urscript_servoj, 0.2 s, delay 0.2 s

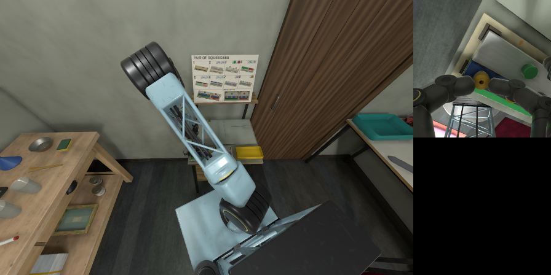R joints -25 46 -26 127 58 19 36, 560 9 50, 1 -4 -100, 7 -100 4, 16, tips 0 -21 158, 30 94 176, 0 18 161, -30 95 176. Torso joints 610. Camera 9 170 936, 57 -27 -78, -43 -90 0
servoj([-0.4297, 0.8006, -0.4476, 2.2095, 1.0050, 0.3305, 0.6332])
rq_move(228)
set_thumb([0.000, -0.021, 0.158])
set_index([0.030, 0.094, 0.176])
set_middle([0.000, 0.018, 0.161])
set_ring([-0.030, 0.095, 0.176])
set_torso([0.610])

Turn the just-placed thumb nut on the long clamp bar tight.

servoj([-0.4317, 0.7992, -0.4491, 2.2106, 1.0001, 0.3297, 0.6295])
rq_move(224)
set_thumb([0.000, -0.023, 0.159])
set_index([0.030, 0.095, 0.176])
set_middle([0.000, 0.019, 0.161])
set_ring([-0.030, 0.094, 0.176])
